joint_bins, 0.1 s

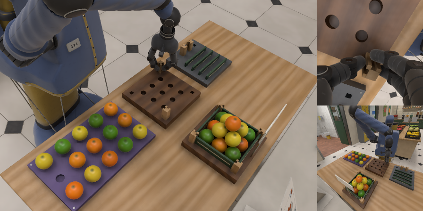R joints 139 13 -113 123 -50 37 10, 513 90 59, -8 3 -100, -97 -23 7, 12, tips 0 -19 176, 15 9 175, -15 22 180. Torso joints 390. Base. Camera 914 -778 945, -26 58 -77, 87 49 8

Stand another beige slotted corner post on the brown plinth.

130 129 129 127 127 131 127 35 128 125 128 128 132 128 128 130 128 128 128 128 128
